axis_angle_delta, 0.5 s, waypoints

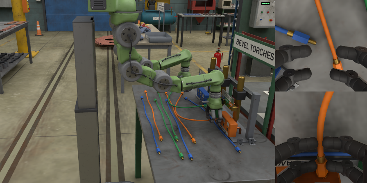R 572 -131 40, 4 0 -100, 1 100 0, 3, tips 19 -10 130, 18 9 131, -18 13 130, -18 -13 131. L 532 323 50, 2 2 -100, -68 73 0, 31, tips 18 26 131, 18 -20 131, -18 -21 131, -18 21 131. Base. Camera -17 -1445 738, 12 93 -36, 99 -12 1

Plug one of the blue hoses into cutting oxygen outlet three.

right position: -0.3 0.0 0.1; rotation: 0.97 0.25 0.00 0.1; gripper: 0.0; thumb: 0.0 1.6 -1.1; index: 0.0 -2.5 -1.9; middle: 0.0 -2.4 -1.6; ring: 0.0 2.4 -1.7
left position: 0.1 -2.7 -0.3; rotation: 0.01 -0.02 1.00 28.8; gripper: 2.1; thumb: 0.0 -0.7 -0.1; index: 0.0 0.5 -0.1; middle: 0.0 0.6 -0.2; ring: 0.0 -0.6 -0.1
base: 0.0 0.0 0.0
